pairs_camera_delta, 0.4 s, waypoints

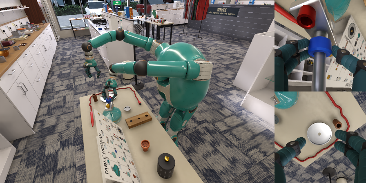R -350 -125 1069, 3 82 58, -95 -15 27, 51, tips 0 -35 146, 12 34 146, -12 34 147. L -215 55 991, -19 98 6, 93 20 -32, 35, tips 0 26 146, 12 -26 146, -12 -25 146. Base. Camera 818, -4 -81 -58

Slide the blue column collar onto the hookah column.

R: position x=+0 y=+0 z=+0 grip=+1 thumb thumb_x=+0 thumb_y=+0 thumb_z=+0 index index_x=+0 index_y=+0 index_z=+0 middle middle_x=+0 middle_y=+0 middle_z=+0 | L: position x=-1 y=+1 z=+1 rotation rx=+0.1 ry=+0.1 rz=+0.0 grip=+10 thumb thumb_x=+0 thumb_y=+6 thumb_z=+0 index index_x=+0 index_y=-6 index_z=+0 middle middle_x=+0 middle_y=-6 middle_z=+0 | base forward=-1 left=+0 turn_left=+0.0
